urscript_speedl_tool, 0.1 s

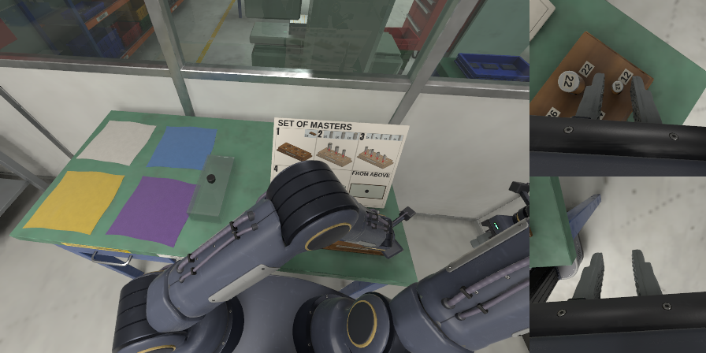R 578 579 198, 0 100 0, 100 0 -9, 31. L 369 670 247, 52 82 23, 41 0 -91, 28. Base. Head 5 54. Camera 1580, 0 81 59, 100 0 0

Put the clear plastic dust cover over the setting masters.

speedl(in_tool([0.000, 0.000, 0.000, 0.00, 0.00, 0.00]), a=5) # right
rq_move(184) # right
speedl(in_tool([0.058, -0.015, -0.181, 0.06, -0.17, 0.05]), a=5) # left
rq_move(189) # left
set_base([0.000, 0.000, 0.00])
set_head([0.00, 0.00])
